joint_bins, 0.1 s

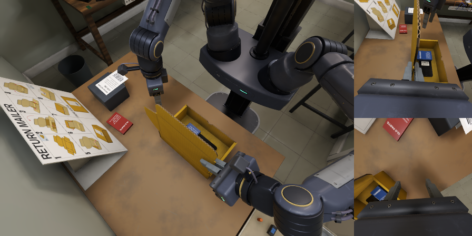R joints -29 36 -25 93 -7 56 47, 491 -153 112, 0 0 -100, -58 -82 0, 67. L joints 40 65 76 67 -33 78 -72, 577 140 166, -3 -77 -64, -100 5 0, 6. Torso joints 515. Base. Camera 713 164 643, -33 -33 -88, -68 74 -2

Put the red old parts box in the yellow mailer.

133 132 125 121 132 130 134 155 128 128 128 128 128 128 128 1 128 128 128 128
